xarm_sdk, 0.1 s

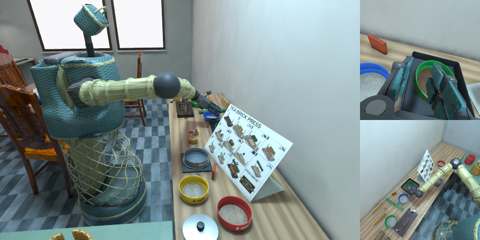R 842 28 120, 82 -1 -57, 0 -100 2, 38. Camera 634 -1196 689, -4 89 -46, 100 4 -1
arm.set_servo_cartesian([842.3, 28.4, 120.3, 178.3, -54.9, 1.4])
arm.set_gripper_position(288)

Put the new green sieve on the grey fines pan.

arm.set_servo_cartesian([821.6, 77.8, 128.5, 178.4, -54.9, 3.6])
